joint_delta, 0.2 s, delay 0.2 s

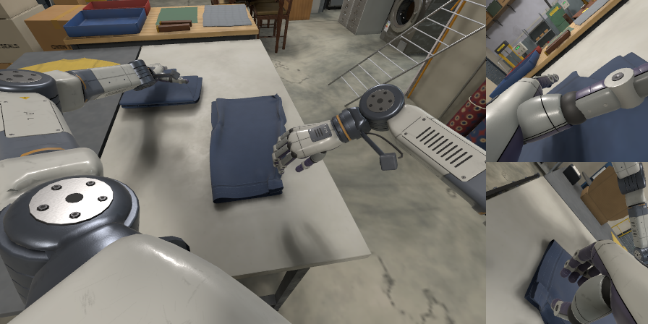R joints 81 0 -83 69 125 -71 -83, 444 191 107, -5 28 -96, -77 60 21, 32, tips 15 23 124, 21 70 126, 4 71 125, -12 71 122, -28 73 109. L joints 67 86 -88 64 40 -24 68, 505 820 53, 26 29 -92, -62 -68 -38, 96, tips 122 -1 31, 25 -134 108, 4 -140 114, -16 -133 108, -35 -119 91. Torso joints 611. Base. Head 41 49. Camera 109 52 520, 50 44 -75, 66 -75 0

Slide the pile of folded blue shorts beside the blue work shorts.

R500500500500500500500501t500500500i500500500m500501500r500500500l500500500 L478491491494500511521499t500500500i500500500m500501500r500500500l500500500 B500500500
